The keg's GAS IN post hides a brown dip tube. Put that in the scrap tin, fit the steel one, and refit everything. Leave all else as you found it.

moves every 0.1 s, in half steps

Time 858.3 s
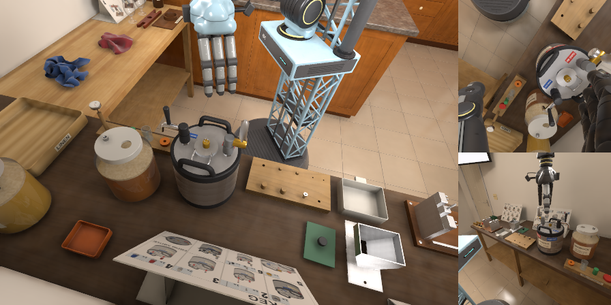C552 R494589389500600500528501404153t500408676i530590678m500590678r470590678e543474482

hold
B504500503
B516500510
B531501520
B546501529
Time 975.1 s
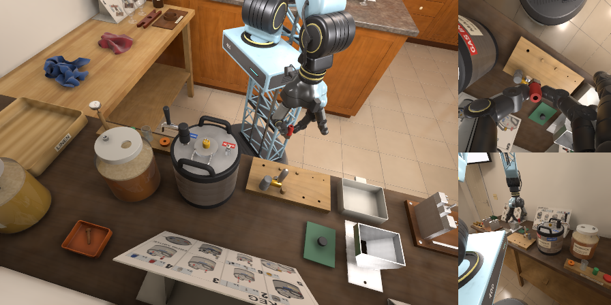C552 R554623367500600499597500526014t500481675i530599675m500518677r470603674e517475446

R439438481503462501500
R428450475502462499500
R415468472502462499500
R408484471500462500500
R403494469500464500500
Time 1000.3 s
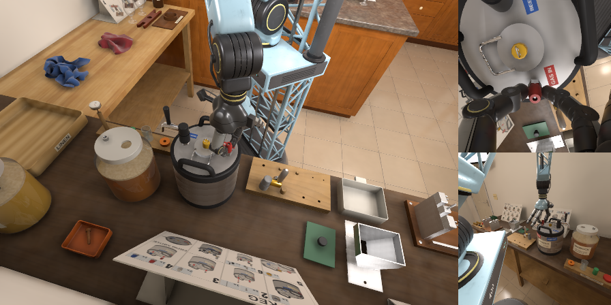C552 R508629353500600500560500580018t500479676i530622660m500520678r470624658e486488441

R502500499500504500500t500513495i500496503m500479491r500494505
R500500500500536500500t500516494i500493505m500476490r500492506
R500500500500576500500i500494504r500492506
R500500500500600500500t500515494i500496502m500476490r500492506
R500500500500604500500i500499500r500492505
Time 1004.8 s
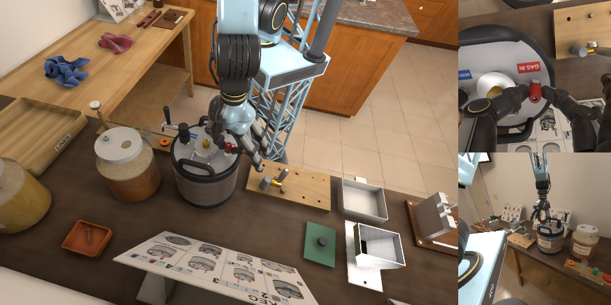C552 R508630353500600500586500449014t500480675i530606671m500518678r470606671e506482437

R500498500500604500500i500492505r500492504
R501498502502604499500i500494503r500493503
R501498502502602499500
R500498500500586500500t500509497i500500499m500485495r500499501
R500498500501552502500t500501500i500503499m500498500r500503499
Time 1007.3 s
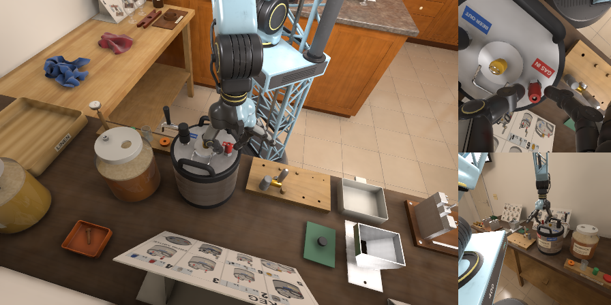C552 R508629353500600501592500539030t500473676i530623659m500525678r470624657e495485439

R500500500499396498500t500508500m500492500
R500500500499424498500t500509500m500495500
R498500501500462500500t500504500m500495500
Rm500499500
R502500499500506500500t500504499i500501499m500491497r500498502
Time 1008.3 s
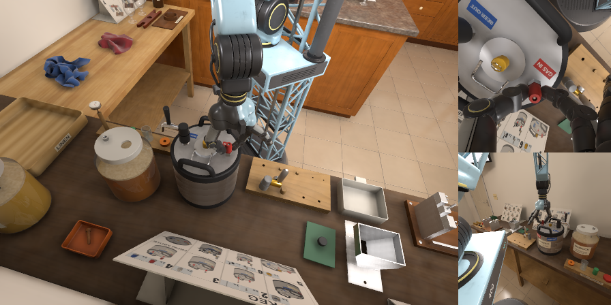C552 R508630353500600500595500530014t500481675i530612668m500518678r470615664e496485439

R500498500500602500500i500496503r500492505
R500500500500602500500i500493504r500492505
R500500500500602500500i500495503r500492505
R500498500502602499500i500498501r500492505
R500498500500602500500i500497502r500492504
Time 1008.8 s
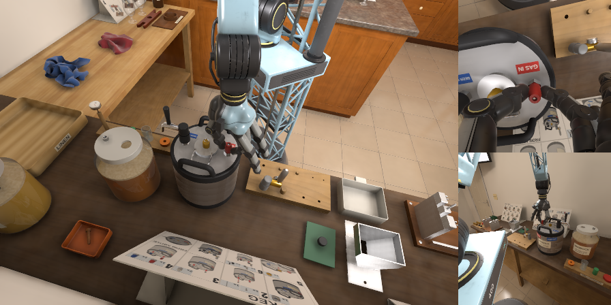C552 R508630353500600500583500444014t500480675i530605672m500517678r470604672e506482437

R500500500500602500500i500496502r500492504
R500498500500602500500
R500500500502602499500t500515494i500499500m500477490r500496502
R500500500500576500500t500507498i500502499m500489496r500501500
R500498500501542502500t500499500m500499500r500503499
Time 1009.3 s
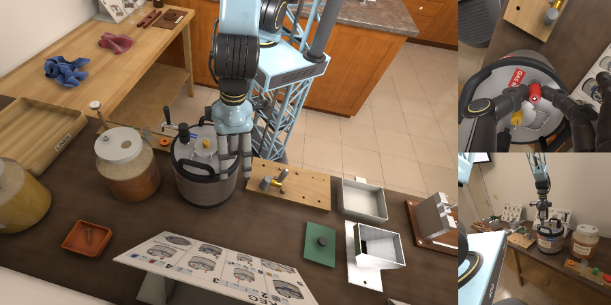C552 R508630353501600500513500401014t500480675i530602673m500518678r470596676e515480435

R500500500500512500500m500501500
R500500500500496500500t500499500r500501499
R499500503500464500500m500501499
R501500502500428500500t500499500m500502500
R500500500500404500500t500495500i500504498m500505500r500505497
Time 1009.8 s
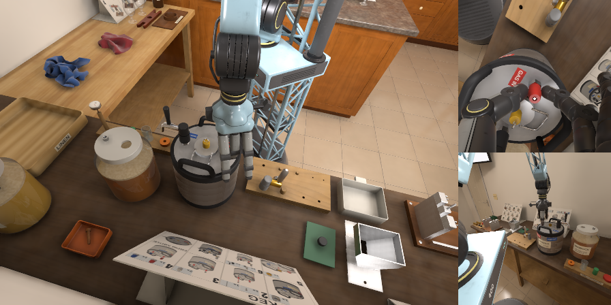C552 R508630353500600500531500405019t500478676i530603673m500520678r470598674e513480436

R498500501500396500500t500493500i500512492m500506500r500515492
R500500500500396500500i500512491m500504500r500519488
R500500500500398500500t500498500i500510493r500517488
R499500498500398500500i500511491r500512491
R500500500500398500500i500509493r500508494
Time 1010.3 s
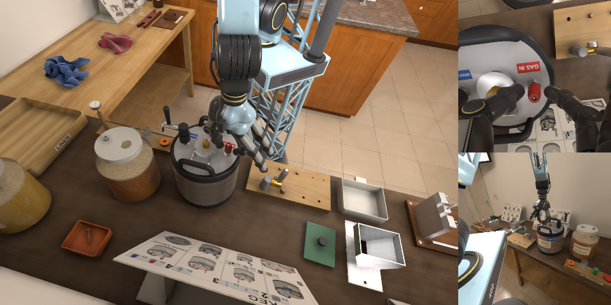C552 R508630353500600501590500457030t500472676i530617663m500525678r470618662e504482437

R500500500500398500500
R498500501500398500500i500505496r500502498
R500500500499398498500
R500500500499396498500t500504500m500496500
R500500500498396501500t500508500m500493500
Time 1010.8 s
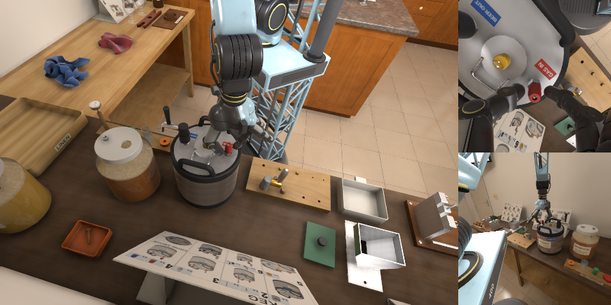C552 R508630353500600501585500552029t500473676i530624657m500525678r470622659e492486439

R500500500498418501500t500507500
R501500502500454500500t500505499i500498502m500493498r500502498
Rt500509496i500494505m500485494r500498501
R500500500500502500500t500515494i500493506m500477490r500495504
R500500500500534500500t500515494i500493506m500477490r500493506
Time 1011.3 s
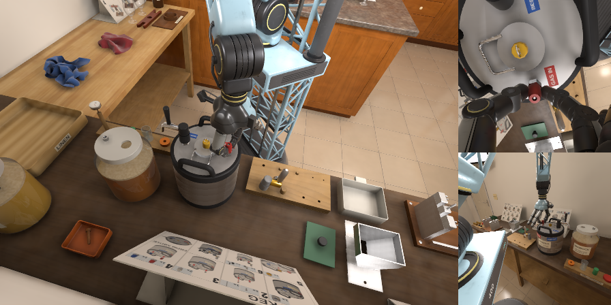C552 R508630353500600500560500580015t500480675i530620661m500518677r470617664e487488440

R500498500500572500500t500516494i500492506m500476490r500494504
R500498500500598500500i500492506r500495503
R500498500500604500500i500492506r500496503
R500498500500604500500i500492505r500493505
R500498500500602500500
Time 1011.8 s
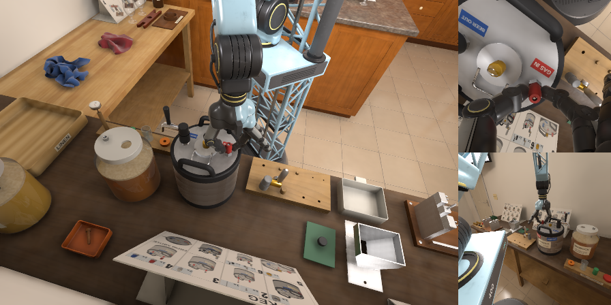C552 R508630353500600500599500516014t500480675i530609669m500518677r470609670e497484438

R500498500500602500500i500497502r500499501
R500500500500602500500i500496502
R500500500500602500500
R501498502500602500500
R500500500502604499500i500497502
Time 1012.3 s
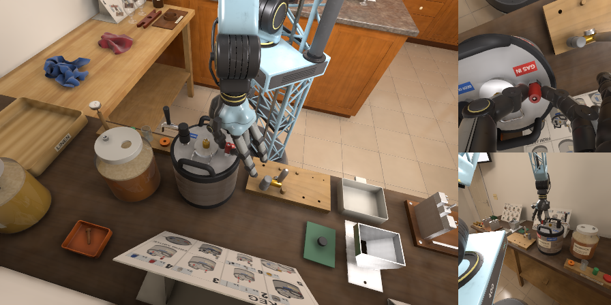C552 R508630353500600500574500433014t500480675i530602673m500518677r470606672e508481437

R500500500502604499500i500496502
R500500500500602500500
R501498502500582500500t500508497i500499500m500488495r500501499
R500498500500548500500t500501500i500503498m500499500r500501500
R500500500t500499500m500501500
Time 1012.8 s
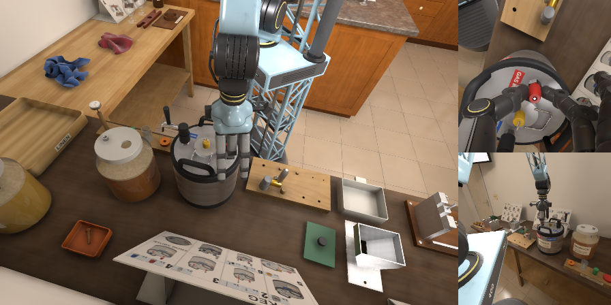C552 R508630353501600500509500400016t500480675i530599675m500518677r470605672e515480435

R500500500500498500500r500501499
R500500500500472500500t500499500i500501500
R500500500500436500500m500501500
R501500502500408500500t500496500m500504500
R498500501500398500500t500496499
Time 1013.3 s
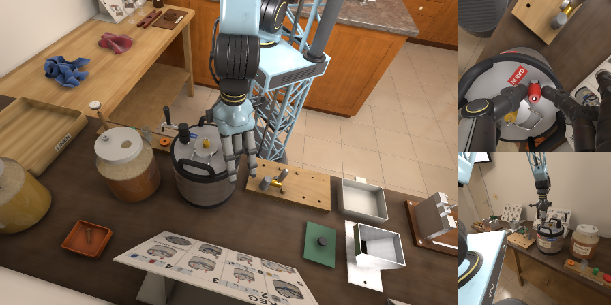C552 R508630353501600500544500410021t500477676i530602673m500521678r470606671e512480436

R498500501500398500500t500496499
R500500500498398501500t500498500i500510493m500502500r500509494
R500500500498398501500i500514491r500514490
R500500500500398500500i500518487
R500500500500398500500i500516488r500512490
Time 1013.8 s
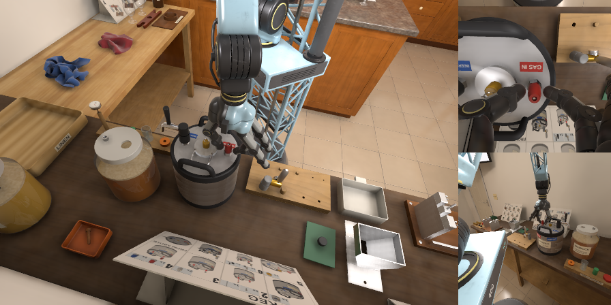C552 R508630353500600500598500478028t500473675i530615665m500524678r470617664e502483438

R500500500500398500500t500503500m500497500
R500500500500398500500t500507500m500496500
R500500500500420500500t500504500
R498500501500458500500t500504500m500496500
Rt500504500m500496500
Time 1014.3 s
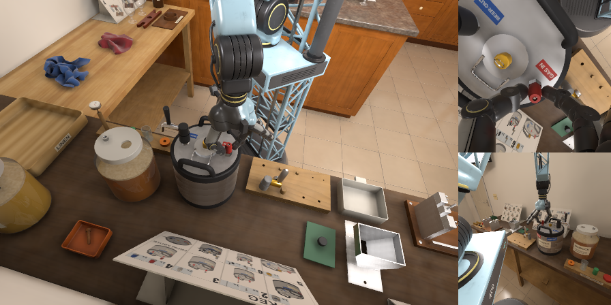C552 R508630353500600501588500547020t500478676i530625657m500521678r470625657e493486439

Rm500496500
Rt500503499m500496498r500499501
R500500500500506500500t500508496i500496503m500486494r500496504
R500500500500538500500t500514494i500493506m500477490r500493506
R500500500500572500500t500515493i500493506m500476489r500492507
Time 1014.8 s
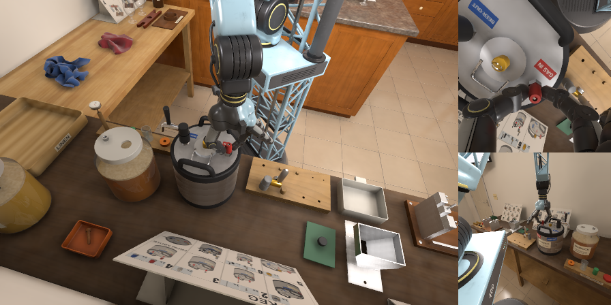C552 R508630353500600501594500534015t500481675i530620661m500518677r470619662e494486439

R502498499500592500500t500515494i500492506m500475489r500490508
R500498500500596500500i500492506r500493505
R500498500500596500500i500492506m500476490r500494504
R500498500500590500500i500492505r500496503
R500498500500560500500i500492505r500495503
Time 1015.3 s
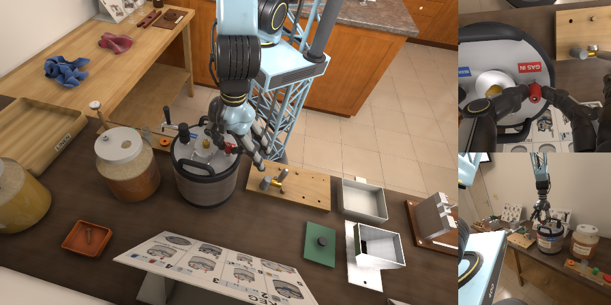C552 R508630353500600500592500461014t500480675i530610669m500518677r470610669e504482437

hold
Ri500493504r500498501
Ri500494503r500497501
Rr500496502
Rt500525488m500463480r500497501
Rt500534481i500497501m500451467r500496502
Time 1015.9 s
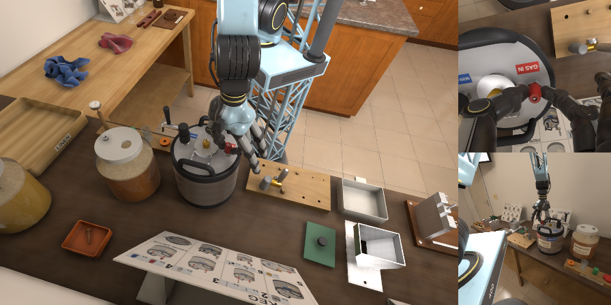C552 R508630353500600500588500452013t500481675i530599675m500517677r470601673e505482437

Rt500535480i500497501m500450465r500496502
Rt500536480i500497501m500449465r500495502
R500498500500522500500t500535480i500498501
R500498500500562500500r500496502
R500498500500592500500
R500498500501602502500
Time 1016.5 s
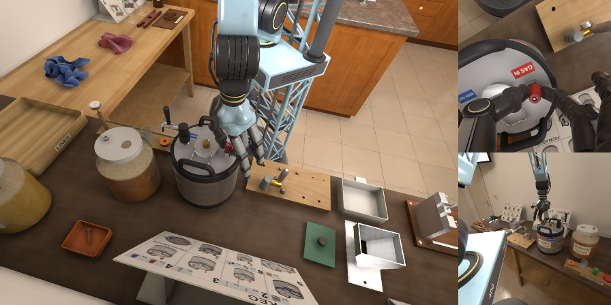C552 R508630353501600500572499431013t500481675i530595676m500517677r470596676e508481436

R500498500501592502500
R500498500500556500500
hold
hold
Rt500532483i500499500m500454470
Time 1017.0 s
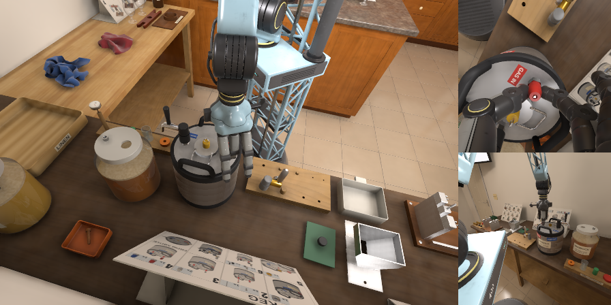C552 R507630353500600499528499404012t500481675i530595676m500517677r470595677e513480436

Rt500515494m500477490
Rt500499500i500501500m500499500
Ri500501500m500500501
Rm500500499
Rt500500499m500500499
Rt500500499m500501499
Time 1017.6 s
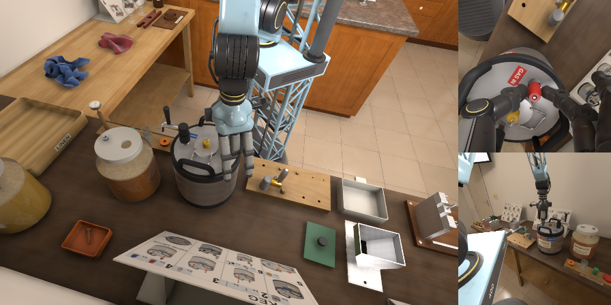C552 R508630353500600499528499404018t500478675i530596676m500519677r470595677e513480436

R503498501t500495500i500505497m500505500r500505497
R503484501t500493500i500517491m500507500r500517491
R500466500t500495500i500517490m500504500r500517491
R501446502t500495501i500516490m500504501r500516490
R507440501502496499500t500494501i500512491m500506501r500511492
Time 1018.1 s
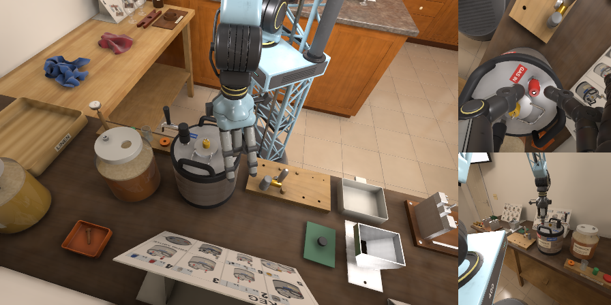C552 R508624353500600499529499404030t500472675i530612667m500525677r470612667e515478439

R534454498503486501500t500491501i500511491m500509501r500509493
R562476492503474501500t500489500m500511500r500509493
R578494489503466503500t500488500i500505496m500512500r500506495
R573500492503464503500t500487500m500512500
R567504492501462502500t500487500m500512500
